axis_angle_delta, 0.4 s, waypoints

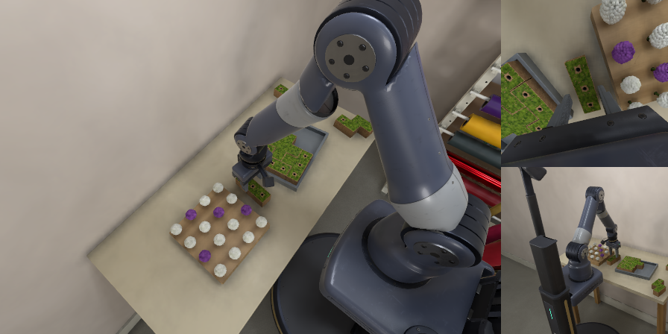R 466 38 62, 1 0 -100, 12 99 0, 51. Base. Camera 228 332 770, 33 -40 -86, -78 -63 -1

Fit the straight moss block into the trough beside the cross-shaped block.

position: 0.2 0.2 -2.5; rotation: 0.60 0.33 0.73 0.7
base: 0.0 0.0 0.0
